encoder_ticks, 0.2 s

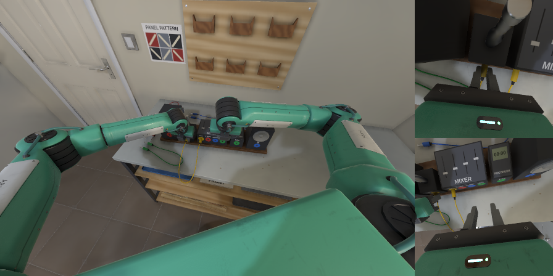R joints 73 47 -75 129 -120 104 101, 501 -205 186, 34 -16 -93, -42 -91 0, 31. L joints 80 13 -97 84 -114 67 52, 645 -51 65, 29 -14 -95, -43 -90 1, 14. Torso joints 646. Base. Camera 127 -21 635, 64 -19 -74, -28 -96 0
2877,2582,1190,3515,686,3228,3193,31,2954,2194,943,3006,752,2814,2638,14,646,0,0,2048

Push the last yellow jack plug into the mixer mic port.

2877,2583,1190,3512,686,3225,3190,31,2953,2185,944,2984,743,2801,2631,0,646,0,0,2048
